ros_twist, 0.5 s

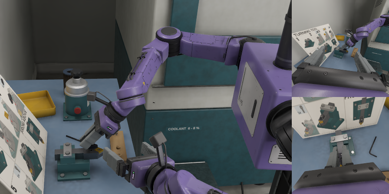R 609 -3 103, 64 10 -76, 16 -99 0, 15. L 479 255 273, 52 -83 -18, -85 -49 -18, 94. Camera 485 984 842, -5 -87 -50, -100 1 7

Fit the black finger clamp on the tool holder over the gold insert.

right_twist: {linear: {x: 0.001, y: -0.001, z: -0.011}, angular: {x: 0.00, y: 0.00, z: -0.03}}
right_gripper: {position: 0.013}
left_twist: {linear: {x: 0.000, y: 0.000, z: 0.000}, angular: {x: 0.00, y: 0.00, z: 0.00}}
left_gripper: {position: 0.094}
